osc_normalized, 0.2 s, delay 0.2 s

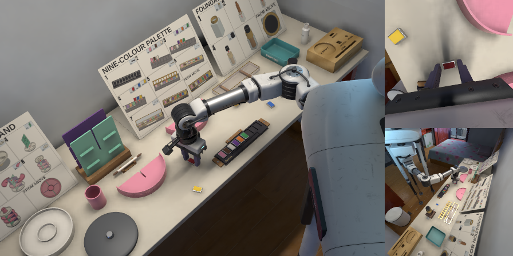R 441 507 797, 0 0 -100, 55 83 0, 39. Base. Camera -369 347 1909, 65 11 -75, 4 -99 -11

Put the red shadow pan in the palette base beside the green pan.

[0.000, 0.000, 0.000, 0.000, 0.000, 0.000, 0.61, 0.000, 0.000, 0.000]
